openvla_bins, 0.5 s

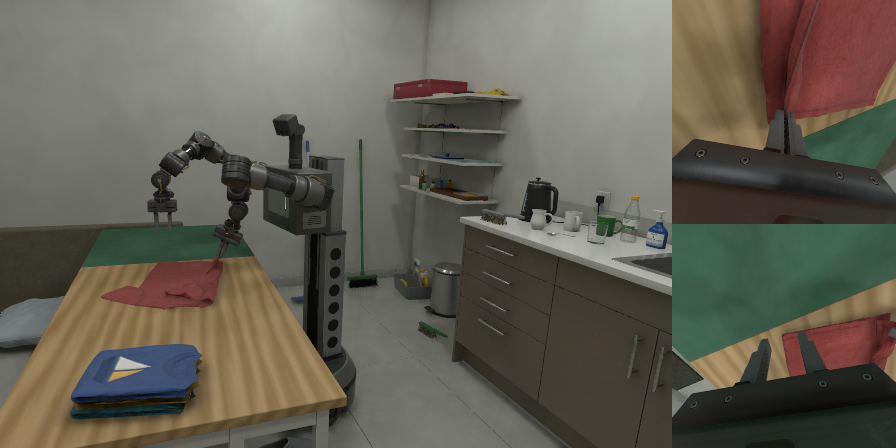R -731 18 1907, -3 98 21, 98 0 18, 38. L -489 131 1891, -43 88 20, -90 -42 -7, 3. Base. Camera 592, 4 -98 -21

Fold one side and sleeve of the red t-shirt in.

128 128 128 128 128 128 89 114 125 129 129 124 70 9 128 128 128
